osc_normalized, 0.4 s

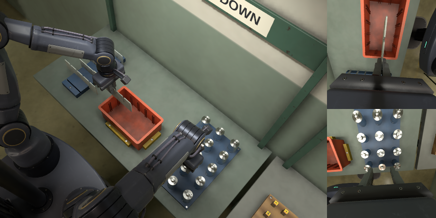R 378 -293 181, 0 0 -100, 0 -100 0, 50. L 415 98 166, 0 0 -100, -100 0 0, 2. Base. Camera 79 -458 1138, 37 32 -87, 69 -72 3

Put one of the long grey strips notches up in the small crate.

[0.000, -0.003, -0.001, 0.000, 0.000, 0.000, 0.09, 0.118, -0.458, -0.082, 0.000, 0.000, 0.000, 1.00, 0.000, 0.000, 0.000]
